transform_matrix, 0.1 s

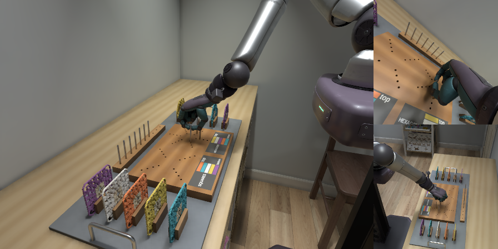R 491 -48 82, 9 0 -100, 100 0 9, 0, tips 18 36 106, 19 54 108, 7 45 62, -10 43 56, -22 42 51. Base. Camera 277 588 421, 30 -85 -43, -94 -34 0
matrix: -0.002 0.996 0.094 0.491 1.000 0.002 0.003 -0.048 0.003 0.094 -0.996 0.082; gripper: 0.000; thumb: 0.018 0.036 0.106; index: 0.019 0.054 0.108; middle: 0.007 0.045 0.062; ring: -0.010 0.043 0.056; little: -0.022 0.042 0.051
base: 0.000 0.000 0.000

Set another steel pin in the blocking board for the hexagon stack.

matrix: -0.002 0.996 0.094 0.504 1.000 0.002 0.003 -0.049 0.003 0.094 -0.996 0.103; gripper: 0.004; thumb: 0.018 0.031 0.106; index: 0.018 0.059 0.107; ring: -0.010 0.041 0.056
